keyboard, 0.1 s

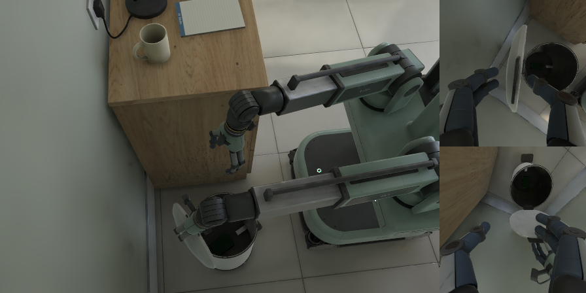R -11 1028 460, -23 97 -12, 59 4 -81, 77, tips 0 -48 146, 12 46 147, -12 47 147. L -107 1133 275, -31 95 8, 78 20 59, 48, tips 0 34 146, 12 -32 147, -12 -32 147. Camera 1735, -2 90 43, 100 2 0

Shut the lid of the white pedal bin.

R> a1 r21 w9 x1 L> d6 w5 k1 e1 l1
